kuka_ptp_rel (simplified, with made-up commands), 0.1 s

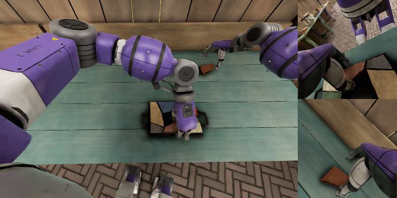R joints 99 33 -81 59 86 -46 -12, 683 -170 66, 2 1 -100, 83 56 2, 81, tips 16 -1 124, 23 94 125, 7 94 125, -10 41 66. L joints 102 18 -101 102 111 -66 -78, 303 -55 35, -1 -1 -100, 89 46 -1, 37, tips 15 -18 124, 24 -68 125, 6 -72 125, -10 -42 56. Torso joints 430. Base. Head 15 60. Camera 151 17 475, 48 13 -86, 26 -97 0

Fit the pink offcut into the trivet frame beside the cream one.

R: GRIP(80.9)
L: PTP_REL {A1 -0.11, A2 0.14, A3 -0.07, A4 0.04, A5 -0.10, A6 0.04, A7 -0.10}
L: GRIP(22.7)
